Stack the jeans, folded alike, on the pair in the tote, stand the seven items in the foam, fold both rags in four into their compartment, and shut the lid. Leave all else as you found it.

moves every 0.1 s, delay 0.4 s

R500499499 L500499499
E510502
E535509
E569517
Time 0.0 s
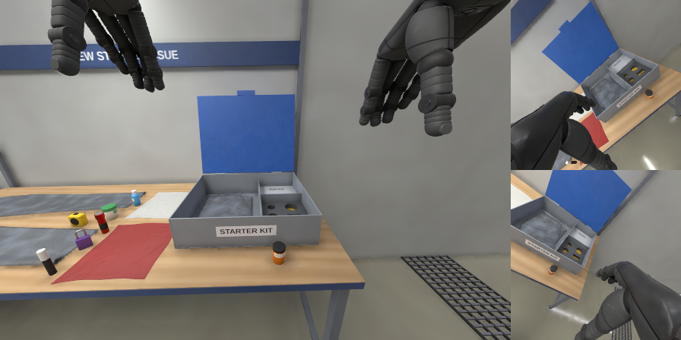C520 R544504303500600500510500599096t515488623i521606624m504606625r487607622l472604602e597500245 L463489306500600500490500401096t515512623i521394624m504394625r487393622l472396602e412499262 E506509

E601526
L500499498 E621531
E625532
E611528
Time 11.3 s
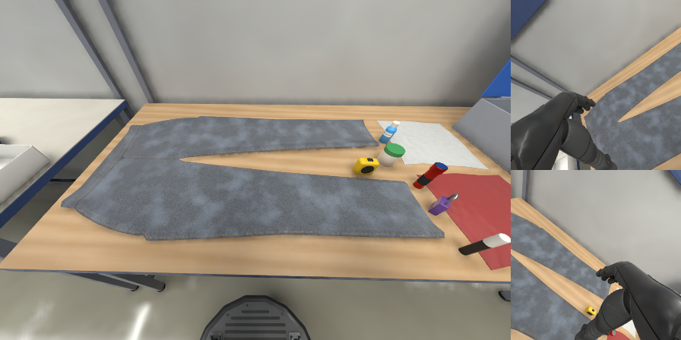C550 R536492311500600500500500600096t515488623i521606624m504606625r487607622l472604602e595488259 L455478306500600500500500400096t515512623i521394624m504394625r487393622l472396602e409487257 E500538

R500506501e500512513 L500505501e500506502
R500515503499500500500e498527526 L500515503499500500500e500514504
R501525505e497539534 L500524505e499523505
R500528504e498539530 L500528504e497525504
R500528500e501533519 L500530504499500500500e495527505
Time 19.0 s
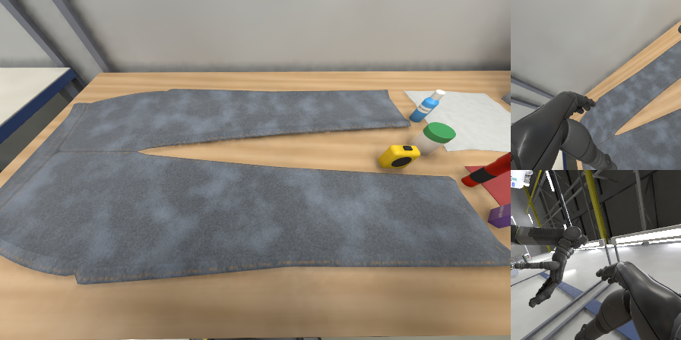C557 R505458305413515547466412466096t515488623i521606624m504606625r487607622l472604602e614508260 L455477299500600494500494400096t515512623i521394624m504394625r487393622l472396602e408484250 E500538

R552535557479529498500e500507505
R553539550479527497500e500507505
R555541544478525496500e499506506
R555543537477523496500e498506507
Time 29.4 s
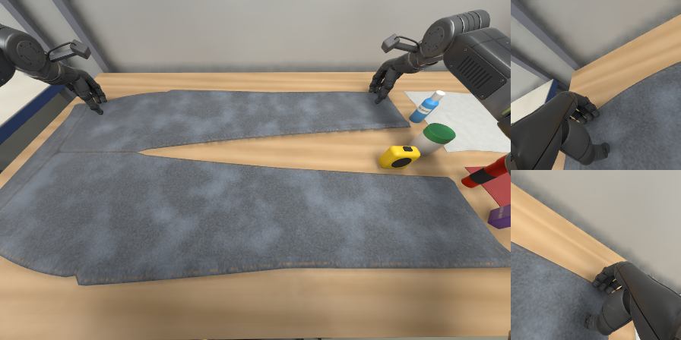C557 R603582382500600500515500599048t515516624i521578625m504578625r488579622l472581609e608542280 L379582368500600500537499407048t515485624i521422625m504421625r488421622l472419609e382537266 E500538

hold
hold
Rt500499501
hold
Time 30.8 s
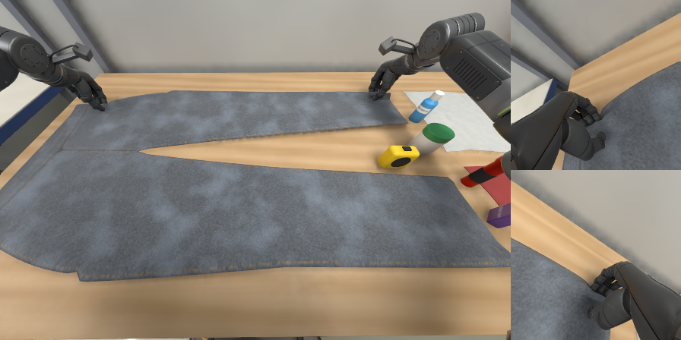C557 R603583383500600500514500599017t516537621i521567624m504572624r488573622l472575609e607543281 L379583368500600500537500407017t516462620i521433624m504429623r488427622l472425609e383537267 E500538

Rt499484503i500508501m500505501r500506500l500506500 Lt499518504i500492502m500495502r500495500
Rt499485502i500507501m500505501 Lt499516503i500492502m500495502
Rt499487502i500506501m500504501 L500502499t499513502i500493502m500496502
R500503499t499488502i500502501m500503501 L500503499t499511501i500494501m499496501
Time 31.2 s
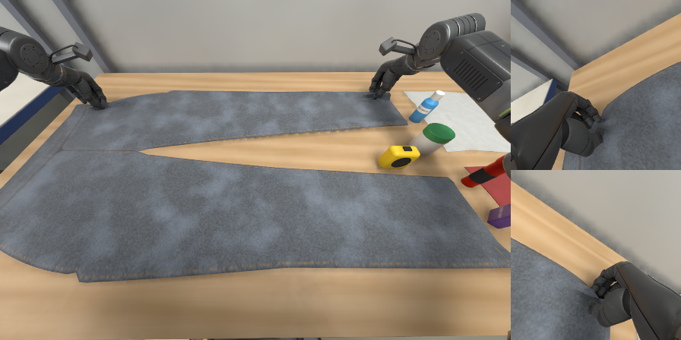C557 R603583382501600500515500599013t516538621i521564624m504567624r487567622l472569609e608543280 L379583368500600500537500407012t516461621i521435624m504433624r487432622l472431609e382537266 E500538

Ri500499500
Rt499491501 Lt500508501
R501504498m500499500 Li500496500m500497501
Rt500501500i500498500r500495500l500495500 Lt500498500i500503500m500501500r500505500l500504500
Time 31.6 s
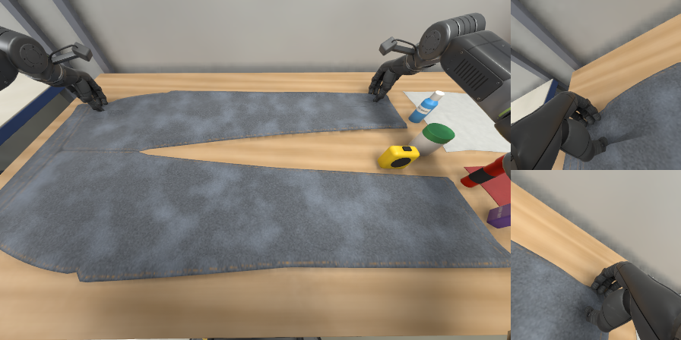C557 R603583382500600500515500599031t516526623i521572625m504571625r487573622l472575609e608543280 L379583368500600500537500407031t515475624i521430625m504429625r487427622l472426609e382537266 E500538

Rt501513498i500493499m500496499r500494500l500494500 Lt501487497i500509498m500504499r500507500l500506500
Rt500504499i500498499m500498499r500497500l500497500 Lt502477494i500515497m500506498
R501503499t501514497i500493498m500495498r500496500l500497500 Lt502474492i500515496m501507498l501504500
Rt501517496i500492498m500494499r500496500l500497500 Lt501487496i500508498r500503500l501503500
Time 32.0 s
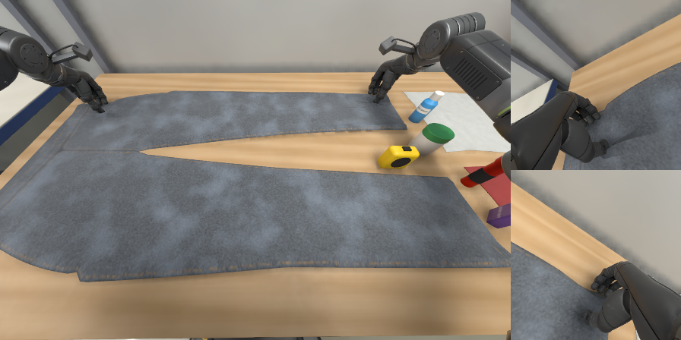C557 R603583383500600500514500599038t515520625i521572626m504574626r487573622l472575609e607543281 L379583369500600500537500407037t515479624i521427626m504428625r487427622l472426609e382537267 E500538

Rt501514497i500493499m500495499 Lt500500501i500503500m500502501r500504500l500504500
Rt500506499i500497500m500497500r500497500l501497500 Lt500505503i500500501r500504500l500504500
R501501499t500498501r500497500l501496500 Lt500506503i500499501m500499502r500504500
R501502499t499496502i500501501m500499501r500497500 L500502498t500505502m500500501r500504500l500503500
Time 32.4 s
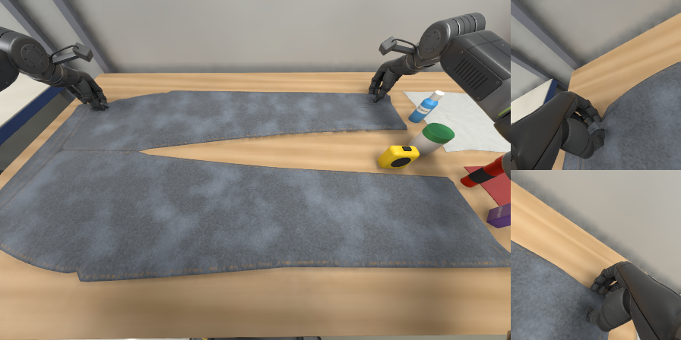C557 R603583382500600500515500599027t515527623i521568624m504570625r487568622l472570609e608543281 L379583369500600500537500407010t516461620i521438624m504434623r487434622l472432609e383537267 E500538

Rt499494502l500497500 Lt500504502i500499501
R501503499t499494502i500501501r500498500 L500503499t499505501l500502500
Rt499494502r500498500l500498500 Li500499501m500499501
R500504498t499494502 Lt500504501r500502500l500502500
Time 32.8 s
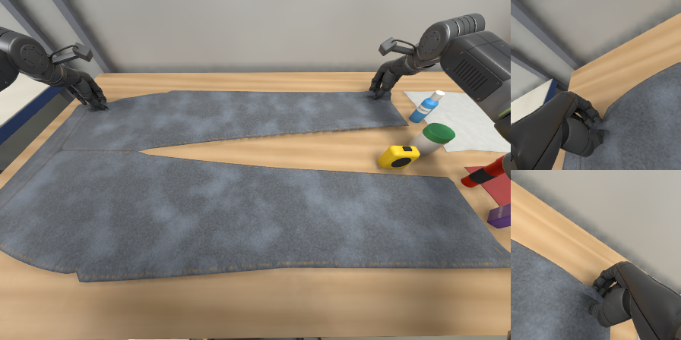C557 R603583382500600500515500599010t516538621i521561624m504565624r487563622l473566609e608543280 L379583368500600500537500407010t516462622i521439624m504437624r487438622l472436609e382537266 E500538

Rt499494502r500498500 Ll500501500
Rt499493502i500501500r500499500 Lt500504501i500498501r500501500l500499500
R501504499t499492502i500503500m500501500r500504500l500504500 Lt500506501i500495501m500497501r500496500l500495500
Rt499490503i500505501m500503501r500508500l500508500 Lt500508502i500493501m500495501r500492499l500491500
Rt499489503i500505501m500504501r500509500l500509500 Lt500508501i500492501r500491499l500491500
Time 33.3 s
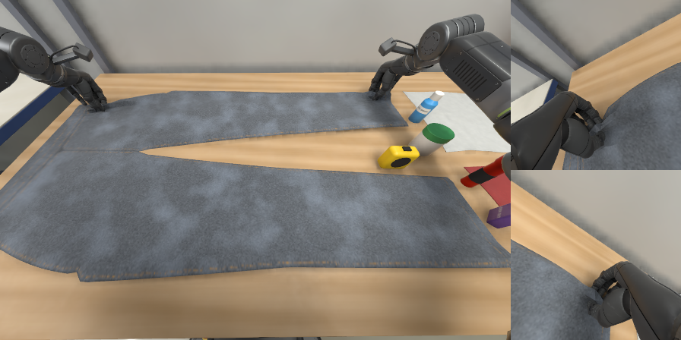C557 R603583383500600500515500599012t516537622i521562625m504565625r487560622l473562609e608543280 L379583369500600500537500407013t515466623i521440624m504437624r487441622l472439609e382537267 E500538

Rt499488502 Lt500508501i500493501m499495501
Rt499487502i500503500m500501500 Lt500508501i500494500m499496501r500497500
R501504498t499486502i500501500 L500503498t500507501i500494500m499496501
Rt500487502 Lt500506501m500496501
Rt500498501i500498500m500499500r500495500l500495500 Lt501498500i500501500m500499500r500504500l500505500
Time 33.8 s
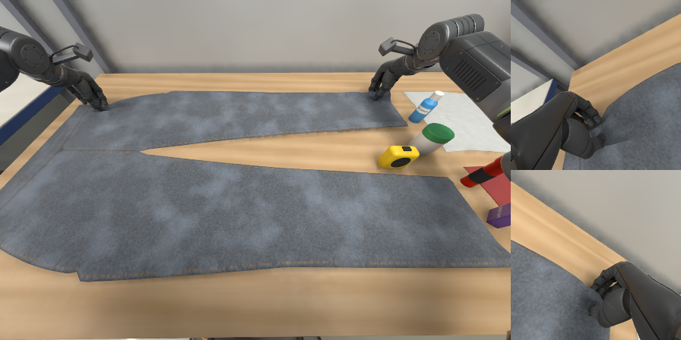C557 R603583383500600500514500599017t515534623i521566625m504567625r487566622l473569609e608543281 L379583369500600500537500407020t515469624i521436625m504434625r487434621l472432609e382537267 E500538

R501504498t501510499i500493499m500496499r500493500l500493500 Lt502484496i500509498m500504499r500505500
R501503498t502520495i500489497m500494498 L500502499t504469488i500518495m501509497
Rt503525491i499487496m500493497 Lt505461480i499522492m501512496
Rt502523491i499488496m500492498r500497500l500497500 L501501499t504469483i499518493m500510497r500502500l500502500
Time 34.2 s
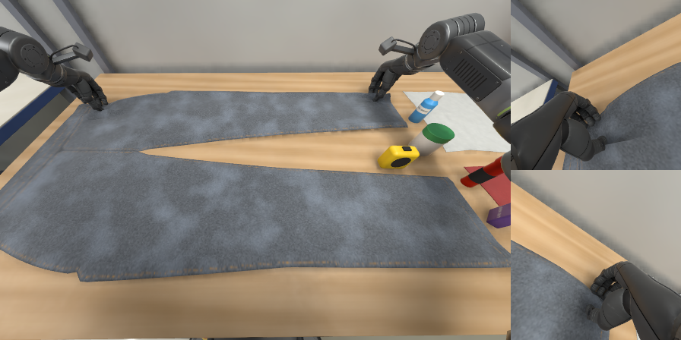C557 R603583383500600500514500599025t515528623i521569625m504568626r487569622l473571609e607543281 L379583369500600500537500407027t515473624i521430625m504432625r487431621l472429609e382537267 E500538

Rt501512495i500492498m500495499 L500501498t503478489i499515495m500506499r500503500l500503500
R501502499t500506498i500494499m500497500r500498500l500498500 L499502499t503483492i500513496r500503500l500504500
Rt500502500i500495499r500497500l500497500 Lt502488495i500512497m500504500r500504500l501504500
R501503499t499499501i500497500 Lt501495498i500509498m500503500r500504500l501504500
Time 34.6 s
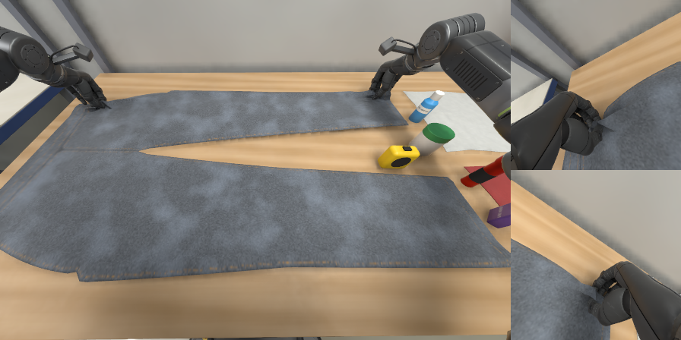C557 R603583382500600500514500599004t517542620i521560623m504563624r487562622l473564609e608543280 L379583368500600500537500407000t516454618i521440623m505439622r487436621l472434609e383537267 E500538

R501504499t499497502i500498500m500500501r500497500l500497500 L500503499t500500501i500505500m500501501
Rt499496502i500499500 Lt500502502i500504500r500503500l500502500
Rt499496502 Lt500504502i500502500m500500501l500502500
Rt499496501i500500501 Lt500504502r500501500l500501500
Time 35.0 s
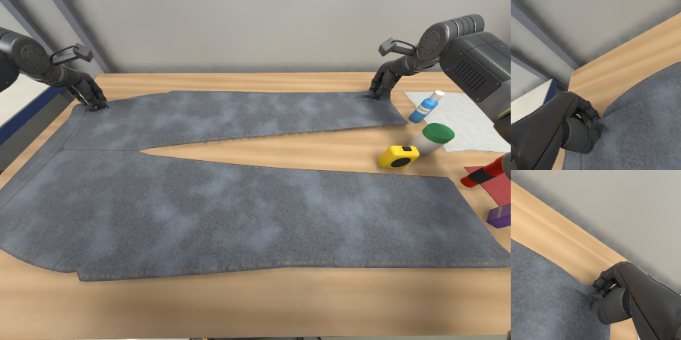C557 R603583383500600500515500599002t517543621i521560624m504560624r487560622l472562609e608543280 L379583368500600500537500407000t516453619i521440624m504441623r487440621l472438609e382537267 E500538

Rt499493502i500501500m500501500r500502500l500503500 Lt499506502i500499500m500498501r500498500l500498500
Rt499491502i500502500m500502500r500505500l500505500 Lt499510502i500497500m500496501r500495500l500494500
R501504498t499491502i500503500r500506500l500506500 Lt499510502i500496501r500495500l500494500
Rt498490503i500503501 Lt499511502m500495501r500496500
Rt498489503 L500503499t500509503i500496502m500495502
Rt499494502r500497500l500497500 Lt500504501i500497501m500498501r500503500l500503500
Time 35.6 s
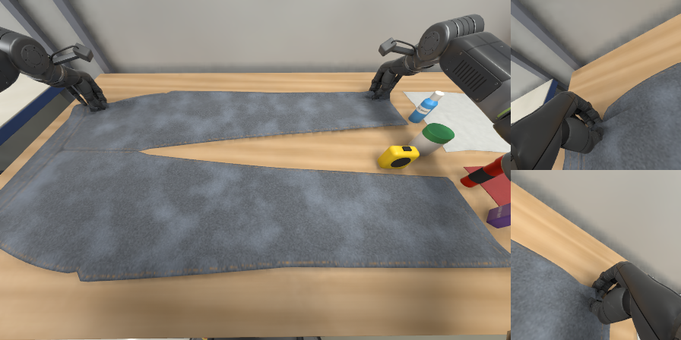C557 R603583383500600501515499599004t516541622i521560625m504560625r487557622l472559609e608543281 L379583369500600500537500407001t516458622i521441624m504442624r487443622l473442609e382537267 E500538

R501504499t500507498i500494498m500497499r500495500l500495500 L500503499t501492498i500503499m500502500r500505500l500505500
Rt502518493i500488496m500494498l500495500 Lt503481493i500509496m500506498r500505500l500505500
R501503499t502524490i499486495m500493498 Lt503476491i500512496m500507498
Rt504531482i499482492m500491496r500498499 L500502498t504471484i499516493m500508496
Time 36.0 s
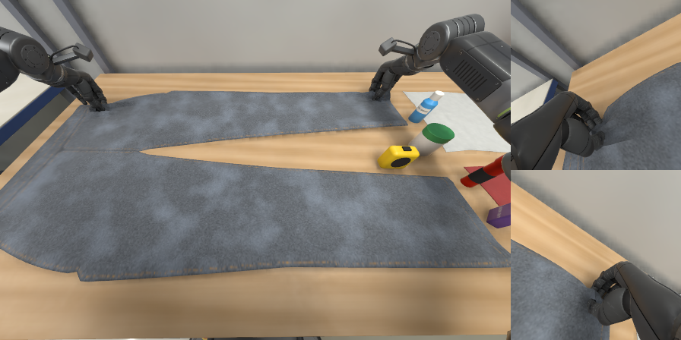C557 R603583383500600500515500599010t516537623i521562625m504562625r487563622l472565609e608543281 L379583369500600500537500407012t515466623i521440625m504439624r487437622l473436609e382537267 E500538

Rt505533480i499480491m501490496l500499500 Lt505468480i499519491m500509496r500502500l500501500
R501503499t505535477i499477489m501489495r500498500l500498500 Lt506465477i499522490m500510496l500501500
Rt505535476i498476489 Lt506465477i499523490r500502500l500502500
Rt504536476i496475489m500489495r500498500l500498500 L500502499t506465476i498524489m501510496r500502500
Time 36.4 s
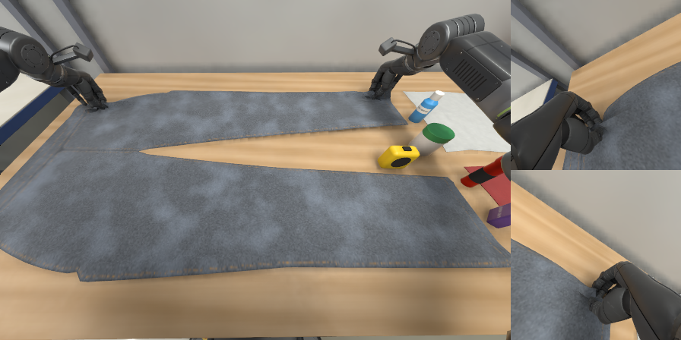C557 R603583383500600500514500599002t516542621i521559624m504560624r487558622l472560609e608543281 L379583369500600500537500407001t516458621i521442624m504442624r487442622l472440609e383537267 E500538

Ri498474488 Lt507464476i499526489m501510496r500503500l500502500
Rm500489495r500498500l500499500 L500503499i499526488m501511495l500502500
R500504499t504535476i497473488l500499500 Lt506463475l500502500
Rl500498500 Lt506462474i498526487m501511495r500502500l500502500
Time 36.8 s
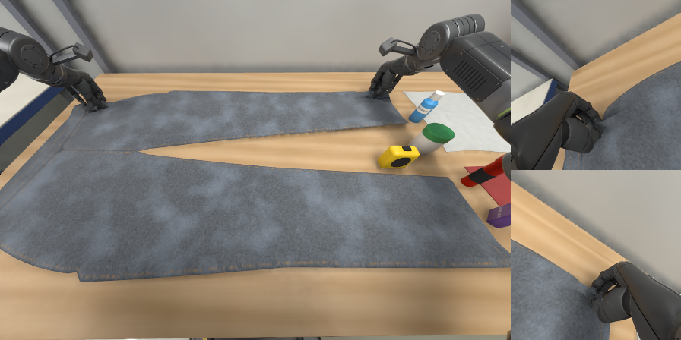C557 R603583383500600500515500599000t518545621i521560625m505557623r487556622l472558609e608543280 L379583368500600500537500407000t515455621i520441624m503444623r487444622l472442609e382537267 E500538

Rt504536476m501491496r500499500 Li499527487
Ri497472487r500499500
Rt504536475m501491496
R500504499i497471487m501490496r500498500l500499500 Ll500501500
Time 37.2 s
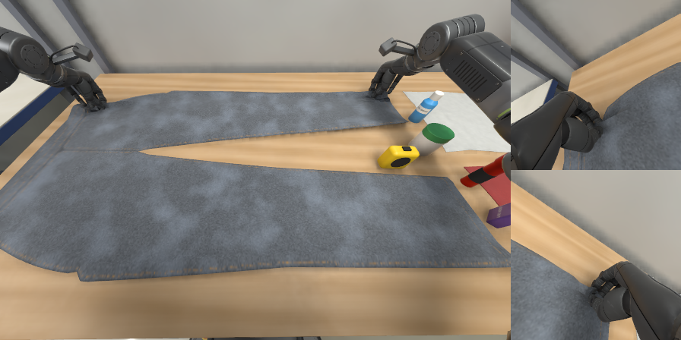C557 R603583383500600501515499599000t519546621i523560625m503554623r487554622l472557609e608543280 L379583369500600500537500407000t515455621i520441625m503446623r487446622l472444609e382537267 E500538

hold
Rt505536475i499470486m502490495
R501504499t505537475l501499500
Ri498470486r500499500
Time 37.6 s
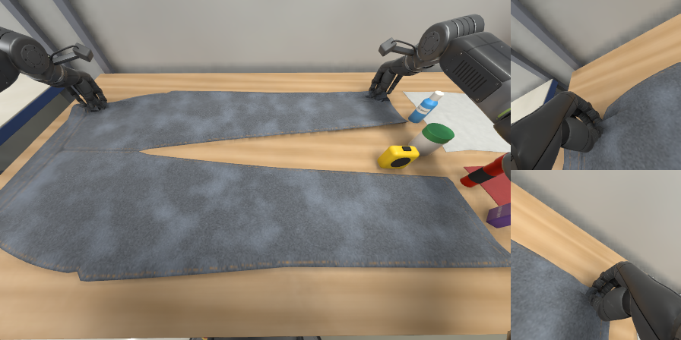C557 R603583383500600501515499599000t518547621i521561626m503553623r487552622l472555609e608544281 L379583369500600500537500407000t516455621i521441625m503446624r487447622l472446609e382537267 E500538

hold
R500502499t504537474 L500502499
R499498499t504537474m501489494 L500499499
R499493499 L500496498r500501500
R499487498 L500491498500500501500t507461474
R498482497 L500487497m502511495
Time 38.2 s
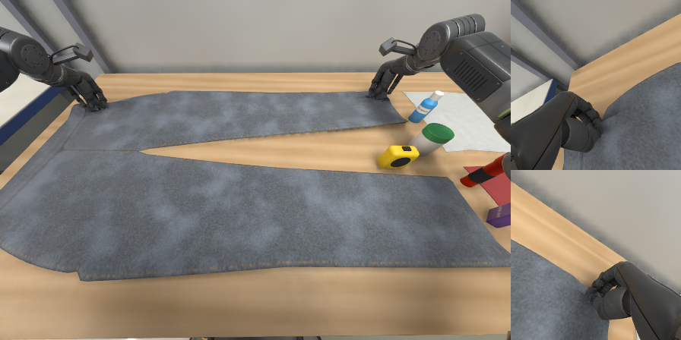C557 R603583383500600501515499599000t519547621i522561626m504553624r487551622l473553609e608543281 L379583369500600500537500407000t516455621i521441625m503446624r487447622l472447609e382537267 E500538

R498479496500500501500 L500484496i498528487
R498479497 L500485496500501500500
R498480497499500500500i497469485 L500485496r500501499
R498481496 L500486496500501500500t506461473m499512494
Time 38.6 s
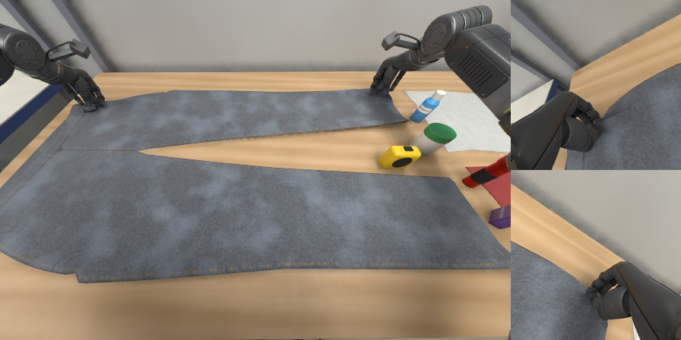C557 R603580382501600500515500599000t519547621i522561626m505554624r487551622l473553609e608542280 L379581368500600500537500407000t516455622i521441625m503446624r487448622l472447609e382537265 E500538

R498481496501500500500 L501486496l501501500
R498481495 L501486495501501501500i497528486
R498481494502500500500 L500485495502502501500i497529486r500501500
R498481494 L500486494
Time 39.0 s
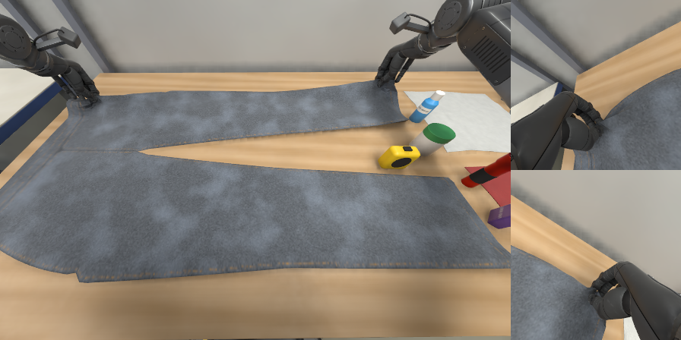C557 R602572381500600499514501599000t519547621i522561626m505554624r487551622l473553609e607539280 L379575367500600500536500407000t517455622i522441626m506446624r487449622l472447609e382535265 E500538

R498481493501500500500 L500486493501502500500
R498481493501500500500 L500486493501502501500i498530485
R498481493502500499500 L499486493502502501500t506461473
R498482492 L500485492
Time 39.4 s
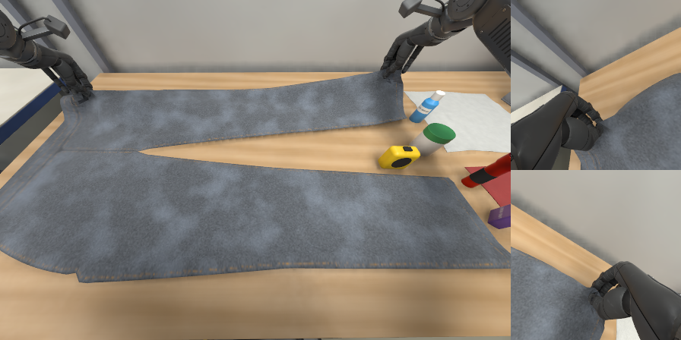C557 R601564379500600501514499599000t519547621i522561626m505554624r487551622l473553609e608536279 L379570365499600502534502406000t516455622i521441626m502448624r487449621l473448609e381533263 E500538

R498481491502500500500e503491496 L500485492502501500500
R498481491e502490496 L500485491
R498481490502500500500 L500486490501502501500
R498482490 L500485490501502501500e497495494
